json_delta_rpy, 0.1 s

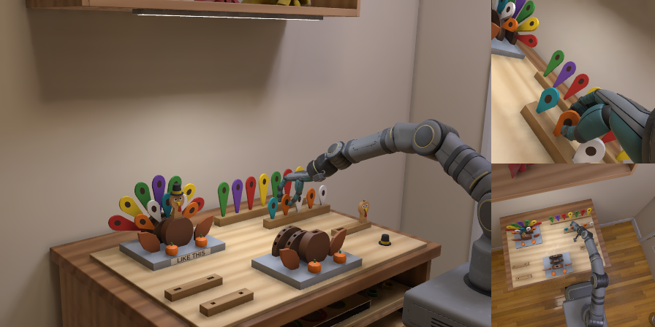R 722 -16 962, 21 18 -96, 94 24 25, 20, tips 12 27 104, 19 60 107, 3 59 106. Base. Camera -438 1145 1464, 74 -63 -23, -65 -76 2

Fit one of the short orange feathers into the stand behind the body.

{"arm": {"grip": 0.03, "thumb": {"thumb_x": 0.6, "thumb_y": 2.5, "thumb_z": -0.9}, "index": {"index_x": 0.3, "index_y": -1.2, "index_z": 0.3}, "middle": {"middle_x": 0.0, "middle_y": -1.8, "middle_z": -0.2}}}
